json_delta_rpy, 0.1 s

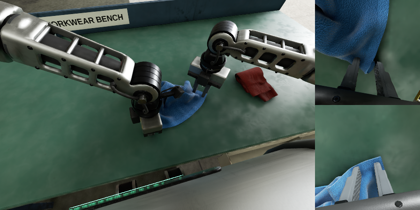R 379 -249 238, 0 1 -100, -74 -68 -1, 25. L 286 -38 236, 1 0 -100, -100 1 -1, 28. Base. Head -14 57. Camera 107 -17 642, 53 -14 -84, -25 -97 0

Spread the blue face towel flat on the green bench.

{"right": {"grip": 0.19}, "left": {"grip": 0.22}}
